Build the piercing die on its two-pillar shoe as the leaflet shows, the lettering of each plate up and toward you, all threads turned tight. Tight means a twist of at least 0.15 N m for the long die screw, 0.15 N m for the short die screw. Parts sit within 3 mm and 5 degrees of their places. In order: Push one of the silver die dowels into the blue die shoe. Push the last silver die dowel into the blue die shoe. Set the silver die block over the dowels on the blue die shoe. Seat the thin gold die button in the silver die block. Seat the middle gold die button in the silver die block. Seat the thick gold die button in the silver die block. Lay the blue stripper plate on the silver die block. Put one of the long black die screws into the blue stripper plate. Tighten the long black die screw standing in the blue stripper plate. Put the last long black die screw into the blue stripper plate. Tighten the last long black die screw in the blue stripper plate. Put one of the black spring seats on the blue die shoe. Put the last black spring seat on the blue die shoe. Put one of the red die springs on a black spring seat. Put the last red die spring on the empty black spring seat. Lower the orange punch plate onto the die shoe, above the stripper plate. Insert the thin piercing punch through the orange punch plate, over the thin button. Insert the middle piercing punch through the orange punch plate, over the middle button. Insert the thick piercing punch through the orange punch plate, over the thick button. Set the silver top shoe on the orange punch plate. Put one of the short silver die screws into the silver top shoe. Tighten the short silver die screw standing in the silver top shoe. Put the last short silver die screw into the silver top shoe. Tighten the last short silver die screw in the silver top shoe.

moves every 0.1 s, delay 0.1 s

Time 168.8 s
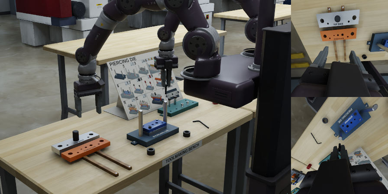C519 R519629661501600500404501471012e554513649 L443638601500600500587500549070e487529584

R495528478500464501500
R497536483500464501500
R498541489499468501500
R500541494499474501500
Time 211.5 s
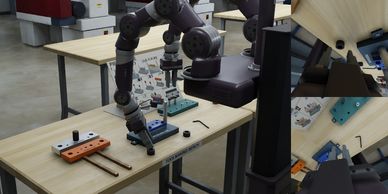C519 R526638687500600499596500527020e557521666 L502671603545589500499500600052e488552595

hold
hold
hold
L501504500
L501510500
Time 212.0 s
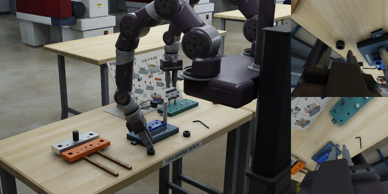C519 R526638687500600500596500527020e557522667 L502671603545589500499500600052e488552595

L501514500
L501514500500499500500
L501511500
L501508500500500500500
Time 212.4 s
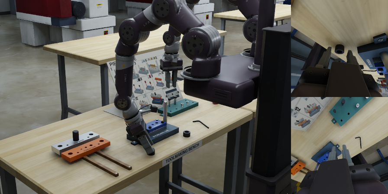C519 R526638687500600500596500527020e557522667 L502677603545589500499500600052e487557596

hold
hold
hold
L501499499500500500460
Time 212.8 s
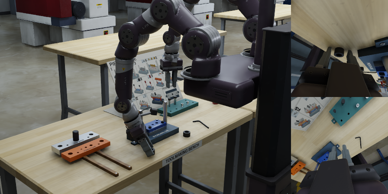C519 R526638687500600500596500527020e557522667 L502679603545589500499500600052e487560596

L501500499500500500460
L501500500500500500460
L501499500500500500470
hold
hold
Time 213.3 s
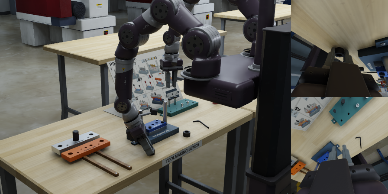C519 R526638687500600500596500527020e557522667 L502679603546589500499500600030e487560596

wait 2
L501491500500499501500
L500481501500498501500
L499468505500492500500
L497458511500486499500
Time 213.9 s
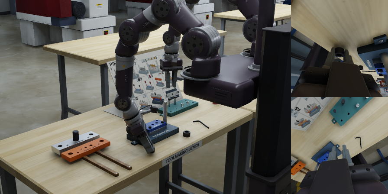C519 R526638687500600500596500527020e557522667 L502676603545589501498500600030e487556595

L495453520500479499500
L492453527501474499500
L489454532501471499500
L488456535501471499500
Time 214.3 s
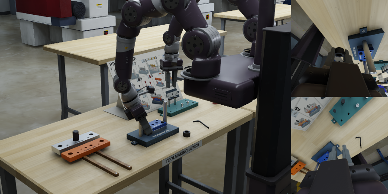C519 R526638687500600500596500527020e557522667 L499657611542590514469500595030e491538593

L487460536501474499500
L488466534501478499500
L490478528500484499500
L493491520500491500500
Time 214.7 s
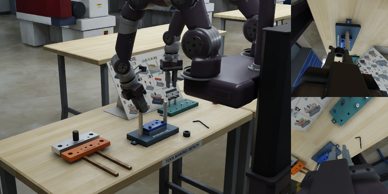C519 R526638687500600500596500527020e557522667 L494640626534589529435500576030e497525593

L496501511501496500500
L499507504501498500500
L501507500
L501504499
